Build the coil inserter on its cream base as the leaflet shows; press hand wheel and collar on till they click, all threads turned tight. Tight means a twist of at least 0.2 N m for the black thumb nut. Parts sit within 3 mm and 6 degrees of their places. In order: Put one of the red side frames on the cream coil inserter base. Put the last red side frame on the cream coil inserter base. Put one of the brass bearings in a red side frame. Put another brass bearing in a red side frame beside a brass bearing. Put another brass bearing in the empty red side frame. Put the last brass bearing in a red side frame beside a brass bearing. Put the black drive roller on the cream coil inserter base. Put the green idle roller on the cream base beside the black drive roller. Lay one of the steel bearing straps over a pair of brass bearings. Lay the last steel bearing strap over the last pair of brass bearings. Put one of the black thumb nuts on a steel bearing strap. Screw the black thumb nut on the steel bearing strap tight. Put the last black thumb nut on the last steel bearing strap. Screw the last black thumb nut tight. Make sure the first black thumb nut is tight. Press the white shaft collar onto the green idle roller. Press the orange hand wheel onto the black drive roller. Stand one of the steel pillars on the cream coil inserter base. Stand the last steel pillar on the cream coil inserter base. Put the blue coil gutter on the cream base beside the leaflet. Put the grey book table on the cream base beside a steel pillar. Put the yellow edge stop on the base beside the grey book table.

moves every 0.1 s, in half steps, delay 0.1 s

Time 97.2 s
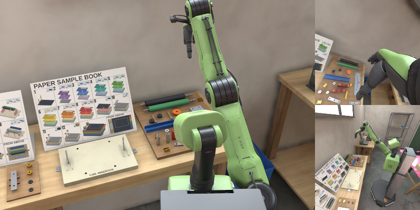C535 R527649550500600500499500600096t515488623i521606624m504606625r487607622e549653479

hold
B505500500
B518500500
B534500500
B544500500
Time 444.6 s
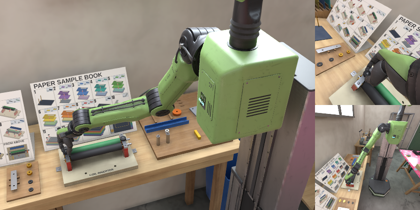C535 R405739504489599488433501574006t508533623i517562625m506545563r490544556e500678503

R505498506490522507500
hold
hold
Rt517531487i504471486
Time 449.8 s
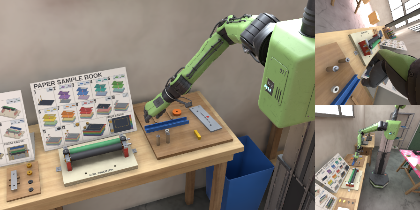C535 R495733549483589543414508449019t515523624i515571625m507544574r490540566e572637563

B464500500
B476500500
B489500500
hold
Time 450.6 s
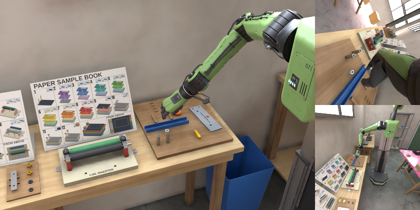C535 R510733554483589543414508449019t515523624i515571625m507544574r490540566e588637568

hold
hold
hold
R495518503500500504500
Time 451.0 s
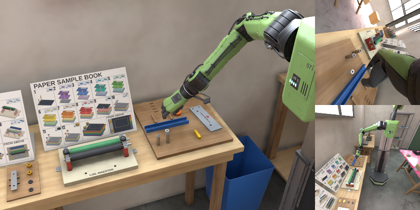C535 R511733554483588543414508449019t515523624i515571625m507544574r490540566e588637568

R490540507500500509500t501511498i501490498m500500499r500500499
R490562503500502513500t500502500i500498500m499500500r500499500
R490574494499500512500t501511498i501490498m500500499r500500499
R493572490500500509500t502522493i503479493m500500497r500500497
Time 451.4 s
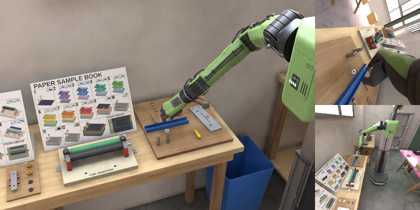C535 R509740555478587543414503450011t515529623i516566624m506544574r490540565e594648562

R496560491t500496501i500503501m500500501r500500501
R498544496502500504500
R501530497i498514504m500500502r500500502
R500516500
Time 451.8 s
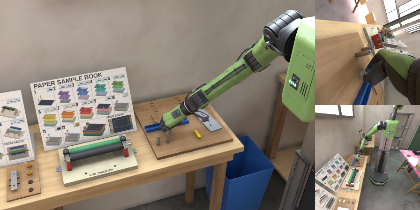C535 R508752553474586544414500450008t515531623i516564624m506544574r490540566e597663552

hold
hold
hold
Rt501505500i500496500
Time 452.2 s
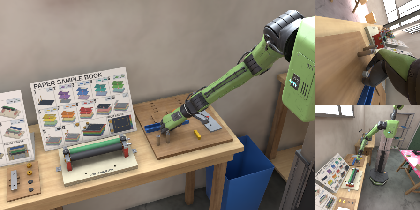C535 R508754553474586544414499450015t514525624i515568625m506544574r490540566e596665550

Ri500495500
Rt501506500i500495500
Rt501505500i501494500
Rt501505500i501494500
Rt501505500i501493500
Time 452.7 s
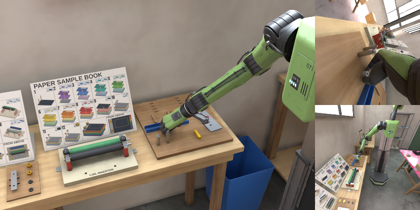C535 R508754553474586544414499450009t514530625i515564626m506543574r490540566e596665550

Rt500503500i501492499
Rt502515495i503483494m500500499r500500499
Rt504530486i506469484m500500497r500500497
Rt506541477i509460475
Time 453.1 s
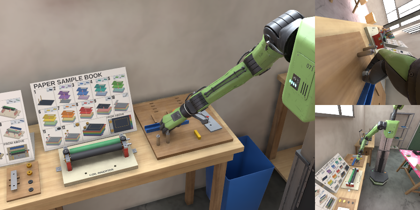C535 R508754553473586544414499449004t515533625i515560626m506544574r490540566e596665550

Rt505539478m500500497r500500497
R504496500i509460476m500500497r500500497
R504488503t505538479m500500497
R499470512501502497500t505535482i509461477m500500497r500500497
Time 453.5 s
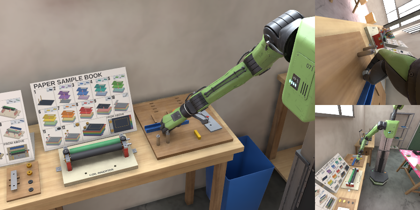C535 R508754553474586544414499450001t515536623i515561626m506544570r490540562e596665550

R498454519500504496500t503527488i506467484m500500497
R493434517496510495500t502520492i505474489m500500497r500501497
R490424511491516495500t502517494i504478492m500500497r500501497
R487428500483522497500m500500497
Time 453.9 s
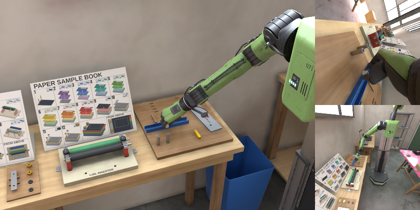C535 R508745556477587544412501453002t515535624i516560626m507544566r490540559e595656558

R486442489478528500500m500500497r500501498
R484456481470536503500
R482468480465540506500
R480480481461542507500t504519493m500501500r500502500
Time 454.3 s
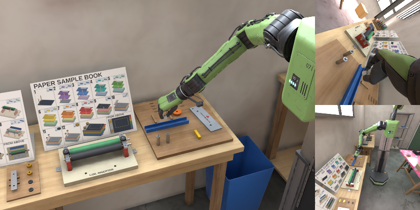C535 R505733554485593533404495471002t514534624i520559626m507544563r490542556e589642565

R479488484462542509500t505522492i500477490
R476494487462542509500t505519493i500479491r500501500
R474498488461542512500
R474500488461542512500t506519493
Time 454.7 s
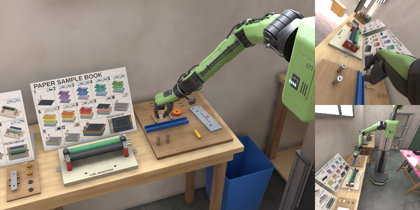C535 R501730550486598511401486503003t514534624i521559626m507545563r490544556e587642565

R474502488460540513500
R472502489460540513500
R472502489460540513500
R472502487460540513500
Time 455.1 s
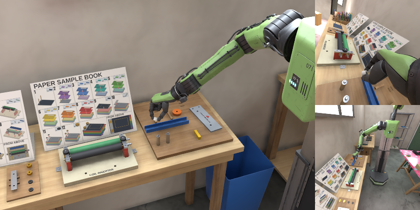C535 R495730547478597488408483536003t517534624i519559626m507545563r490543556e588648562

R472502487460538513500t503522492i501478490
R472502487459538511500t502520493i500480491
R472502487459538511500
R472502487457538512500i502480492
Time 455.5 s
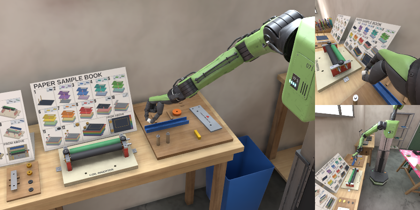C535 R489730544464588469424491564003t517534624i517559626m507545563r490543556e588655558

R472502487457538512500
R472500487457536512500
R471502485457536512500
R473502484456536510500
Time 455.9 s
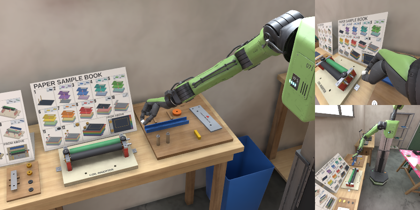C535 R482730541447572456444509582003t518534624i516560626m507545563r490543556e587662553

R473502484456534510500
R475500485460532508500t500520493
R477502484464528508500
R481500487469524506500
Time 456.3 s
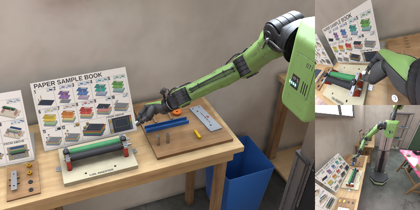C535 R476730537431553451463532587003t518534624i516560626m507545563r490543556e585667547

R487502491476518505500
R493500495t499519493
hold
R500498500500500500500
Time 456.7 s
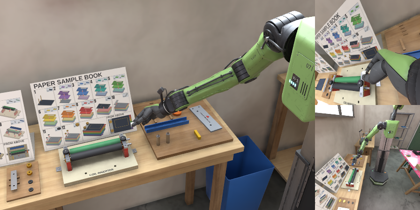C535 R473730535423542453473546585003t518534624i515560626m507545563r490543556e584670544

hold
hold
R499520498502498499500
R499540498505498497500
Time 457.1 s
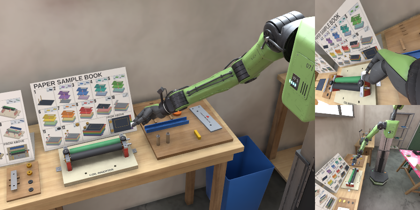C535 R473730535423542453473546585003t517534624i515560626m507545563r490543556e584670544

R501556493506496495500
R501556488506496495500
R499550485505496496500
R499540485505496496500t499519493i504479492
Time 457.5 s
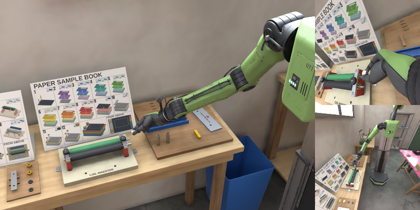C535 R473741534425546452472543586003t517534624i515560626m507545563r490543556e582675537

R495524489
R490512494
R491502495
hold
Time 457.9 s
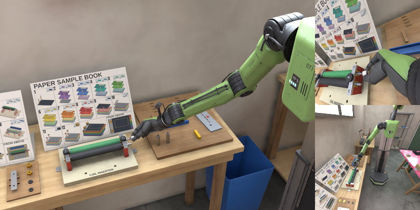C535 R472746532427548452471542586003t513535624i518560626m507545563r490543556e579678532

hold
Rt505518493
hold
R500498500498506496500
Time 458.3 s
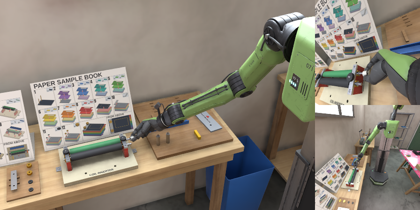C535 R471746531427548452471542586003t513534624i518560626m507545563r490543556e578678531

R500496500497512493500
R497498499
R496500497
R495500498
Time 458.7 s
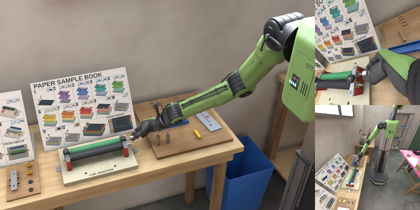C535 R471745531426550455477544587003t514534624i518560626m507545563r490543556e578678531

R494498496
R494500496t505519493
R494500496
hold
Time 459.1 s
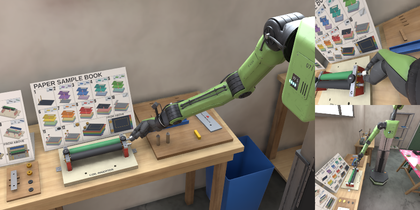C535 R470746531426550455477544587003t515534624i518560626m507545563r490543556e577679530

hold
hold
R494502496492506502500
R488504493487510504500
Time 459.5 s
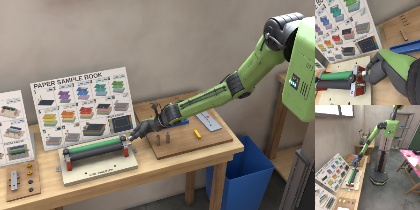C535 R470746531425549455478544587003t516534624i518560626m507545563r490543556e577679530

R486504494490508503500
R488500497
R492500497
R494500496
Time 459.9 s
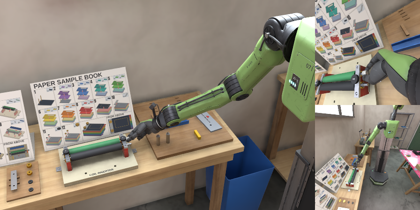C535 R467746530423546456481549585003t516534624i518560626m507545563r490543556e574679528

R492500497t504521492i502477490
R489500496t504525490i503473487
R488500494t505529488i505470485
R488500494500500500500t506533484i507467482
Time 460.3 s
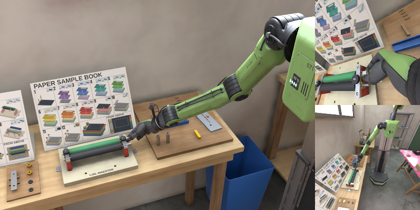C535 R466746530422546457481549585003t516534624i516559626m507545563r490543556e573680527

Rt507536481i508464479
Rt507540478i509461476
hold
Rt507539479
Rt507536482i508463479
R494502496t506529487i506469484m500500499
R496502497t505521492i504476490
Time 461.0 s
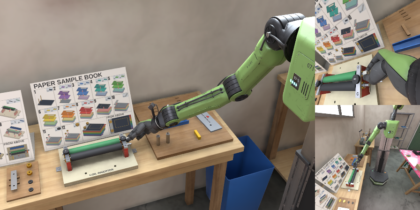C535 R466746530422546457481549585002t515535624i516560626m507545563r490543556e573680527

R502502499t505515496i503483494
R504500500t503511497i500486495
R505500502t502509498i499488496
R508500503t501507498i500492497m500500501
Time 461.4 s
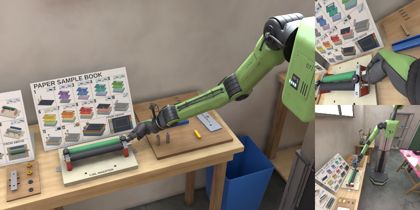C535 R467746530423546456481549585004t517534624i516560626m507545562r490543556e574680527

R510500502500500500500t499504499i501495499m500500502r500499501
R510500502t498504499m500499504r500499503
R508500503m500499504r500499503
R504502503r500499503
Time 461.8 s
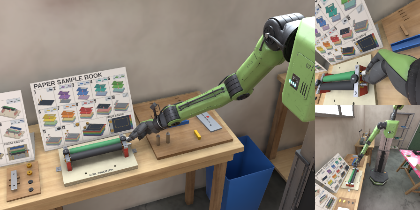C535 R468746530423545456480549585004t517533624i516561626m507544565r490542557e575679528

R503502501
hold
hold
Rt498504499m500500502r500500501
hold
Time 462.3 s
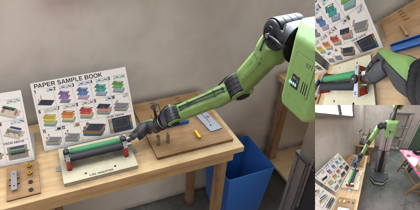C535 R468746530423545456480549585004t517533625i516561626m507544568r490542560e575679528

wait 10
R499500498
R495500498
R495500498
hold
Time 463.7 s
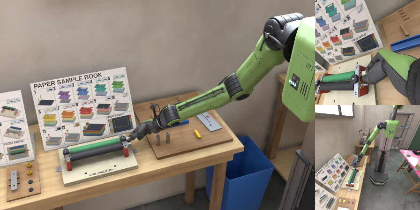C535 R467746530423546456481549585004t516533625i516560626m507544568r490542561e575679528

hold
Rt499502499i500497499
Rt501500500i500501500
Rt500499500i500502500
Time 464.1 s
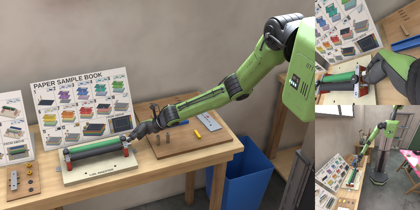C535 R467746530423546456481549585006t515532625i516561626m507544569r490542561e575679528

Rt500497500i500503500
Rt500496500i500504500
Rt500494500i499507500m500500501r500500501
Rt500497500i499505500m500500502r500499503
Rr500499504
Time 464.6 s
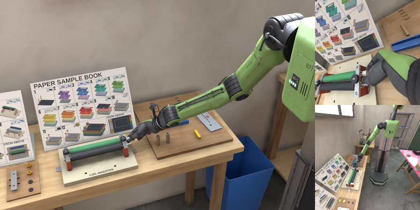C535 R467746530423546456481549585014t515527625i515567626m507544569r490542561e574679528

Ri500500499m499500502r500499504
Ri500499499m499500502
R506494504m500500502
R519484511m500500502
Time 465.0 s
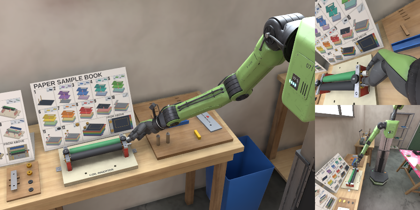C535 R467746530423546456481549585014t515526625i515567625m506544572r490540566e574679528

R530460530504500500500m500500502
R538428551513498498500
R534428548514496498500
R518460524
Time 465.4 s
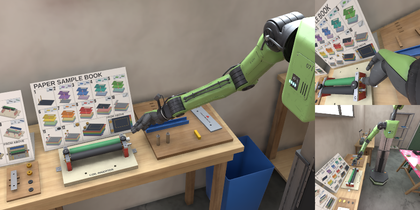C535 R473736537423549458481544588014t515526625i515568625m506544574r490540566e581675538

hold
R497500499500500500500
hold
R518498524507496497500t500492500i500508500
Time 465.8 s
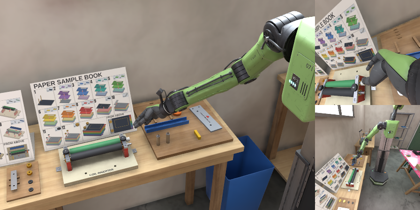C535 R475733539424550459480543588014t515526625i515568625m506544574r490540566e584671543

R553496568520488490500t500486500i500514500
R577498601530482483500i500512500
R583504613533478480500
R581506614533476477500
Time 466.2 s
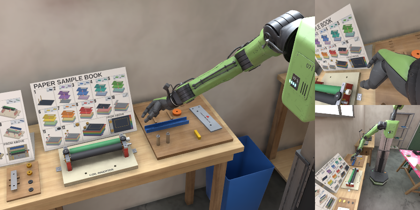C535 R486733553432562461475531592033t515514625i515580625m506544574r490540566e588662553

R579504613533474475500
R575496606532472474500
R570490600529470473500
R558486583525472474500
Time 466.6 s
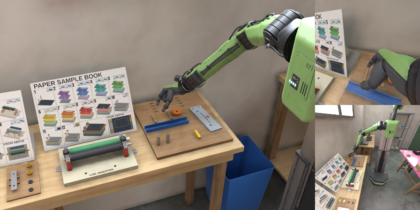C535 R503734576452580466461515591035t515512625i515581625m506544574r490540566e589644565

R543486562519476480500
R526490536513484485500
R512494516
hold
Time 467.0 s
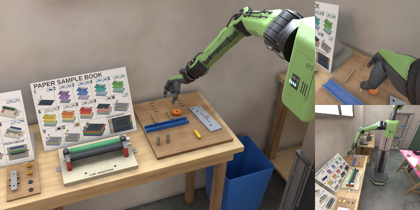C535 R511732588467589470450511586035t515512625i515581625m506544574r490540566e586632569

hold
hold
B496500500
B484500500
B469500500
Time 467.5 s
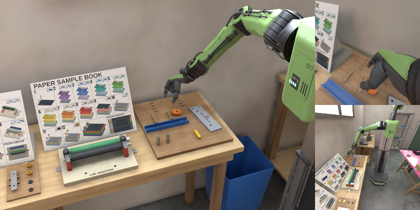C535 R512732588468590470450510586035t515512625i515581625m506544574r490540566e586631570

B460500500
B464500500
B478500500
hold
